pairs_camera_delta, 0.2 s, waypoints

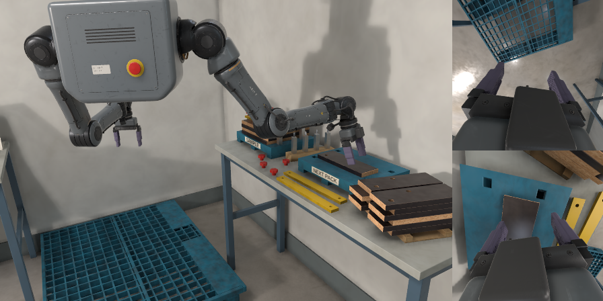R 510 26 1409, 29 94 16, -65 32 -69, 94. L -460 -33 1714, 5 94 34, 100 -3 -7, 94. Base. Camera 1501, -5 -94 -34

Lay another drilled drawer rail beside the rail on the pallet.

R: position x=+8 y=+15 z=-69 rotation rx=-2.0 ry=-15.8 rz=-7.7 | L: position x=+0 y=+0 z=+0 rotation rx=+0.0 ry=+0.0 rz=+0.0 | base forward=+0 left=+0 turn_left=+0.0
